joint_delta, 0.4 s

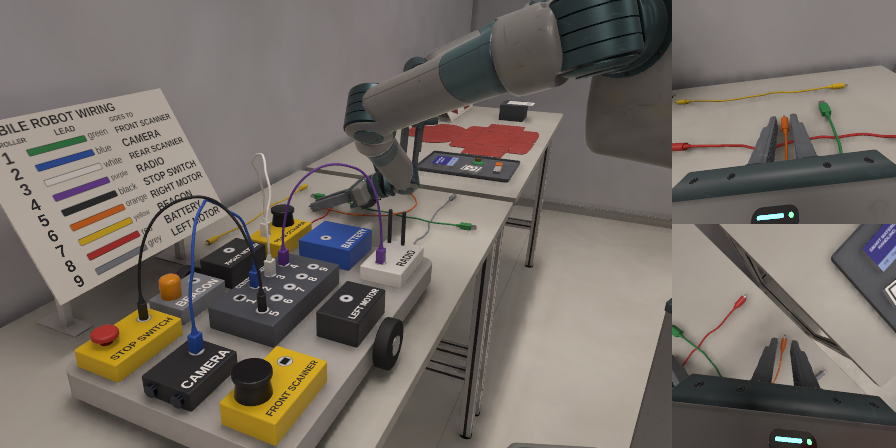R joints 91 19 -116 73 88 -65 -93, 745 -156 97, 15 -9 -99, -52 -86 0, 25. L joints 69 7 -120 67 14 -81 -53, 802 138 16, 81 43 -41, 47 -88 0, 25. Torso joints 824. Base. Camera -289 996 542, 70 -59 -39, -64 -76 0

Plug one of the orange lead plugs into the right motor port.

R500500500499500500500500 L500501500500500500500475 B500500500
